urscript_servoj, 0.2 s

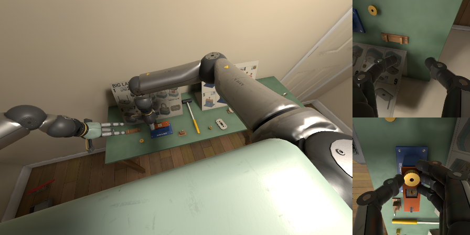R joints 82 5 -103 84 -75 -7 166, 483 28 960, 0 0 -100, 100 4 0, 21, tips 0 -19 145, 23 16 146, 0 20 146, -23 15 146. L joints 71 69 -85 122 -64 -17 45, 468 268 1018, 25 -19 -95, 8 98 -18, 44, tips 0 31 145, 23 -103 129, 0 -30 147, -23 -103 129. Torso joints 890. Base. Head -16 58. Camera 121 -17 1601, 50 -15 -85, -28 -96 0
servoj([1.4282, 0.0887, -1.8060, 1.4628, -1.3094, -0.1148, 2.9047]) # right
rq_move(212) # right
set_thumb([0.000, -0.019, 0.145]) # right
set_index([0.023, 0.016, 0.146]) # right
set_middle([0.000, 0.020, 0.146]) # right
set_ring([-0.023, 0.015, 0.146]) # right
servoj([1.2308, 1.2003, -1.4829, 2.1367, -1.1156, -0.2968, 0.7778]) # left
rq_move(166) # left
set_thumb([0.000, 0.031, 0.145]) # left
set_index([0.023, -0.103, 0.129]) # left
set_middle([0.000, -0.030, 0.147]) # left
set_ring([-0.023, -0.103, 0.129]) # left
set_torso([0.890])
set_base([0.000, 0.000, 0.0000])
set_head([-0.2856, 1.0209])

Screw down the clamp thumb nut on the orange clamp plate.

servoj([1.4281, 0.0891, -1.8074, 1.4613, -1.3085, -0.1160, 2.8998]) # right
rq_move(243) # right
set_thumb([0.000, -0.016, 0.144]) # right
set_index([0.023, 0.017, 0.146]) # right
set_middle([0.000, 0.016, 0.145]) # right
set_ring([-0.023, 0.016, 0.146]) # right
servoj([1.2311, 1.1993, -1.4829, 2.1360, -1.1164, -0.2968, 0.7785]) # left
set_base([0.000, 0.000, 0.0002])
set_head([-0.2836, 1.0194])
